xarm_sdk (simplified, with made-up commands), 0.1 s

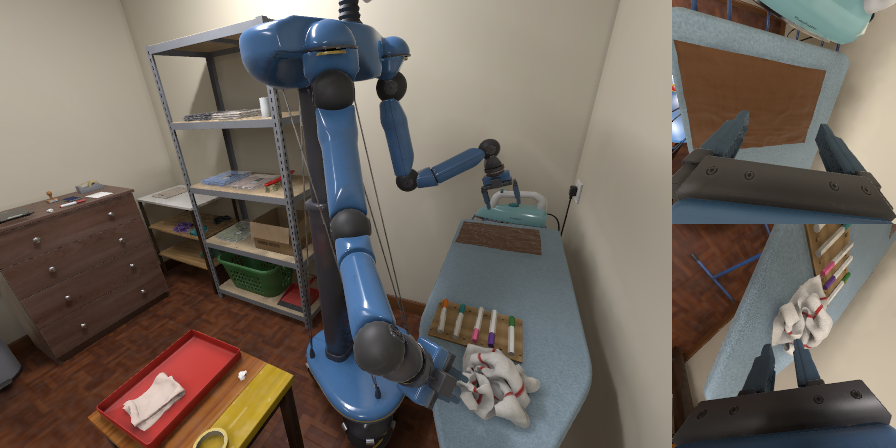R 476 -533 959, 43 53 -73, 22 73 65, 28. L 500 323 1014, 33 0 -94, 94 0 33, 94. Base. Camera 515 -954 1476, -48 77 -41, 86 50 -8
right.set_servo_cartesian([476.4, -533.1, 959.5, 138.3, 11.6, 153.1])
right.set_gripper_position(257)
left.set_servo_cartesian([500.1, 323.0, 1014.3, 160.6, 0.2, 90.1])
left.set_gripper_position(848)
base.move(0.0, 0.0, 0.0)

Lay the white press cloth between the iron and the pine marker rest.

right.set_servo_cartesian([476.9, -535.3, 945.7, 134.4, 8.4, 145.4])
base.move(-0.1, 0.0, 0.0)
